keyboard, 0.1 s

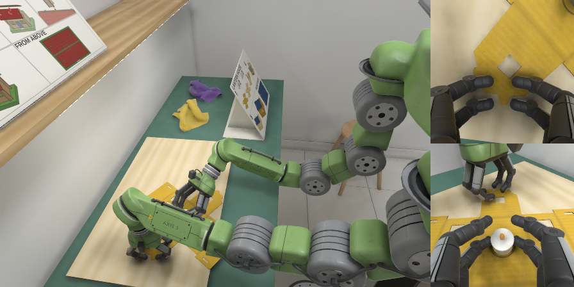R -149 768 606, -60 54 -59, -70 0 72, 26, tips 18 -21 147, 18 21 146, -18 23 146, -18 -23 147. L -236 809 488, 0 100 9, 100 0 -3, 23, tips 18 20 131, 18 -19 131, -18 -19 130, -18 20 130. Base. Camera 816, -3 62 78, 100 5 0

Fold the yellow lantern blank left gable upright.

-
